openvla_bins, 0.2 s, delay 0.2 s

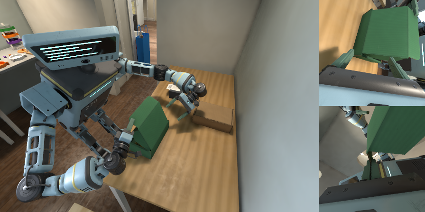R -134 76 718, 20 -74 64, -40 53 75, 2. L 87 39 899, -76 65 10, -65 -73 -23, 100. Base. Camera 780, 1 -74 -67

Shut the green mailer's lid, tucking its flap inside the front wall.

119 135 141 108 157 96 0 110 151 106 128 128 128 233 128 128 128
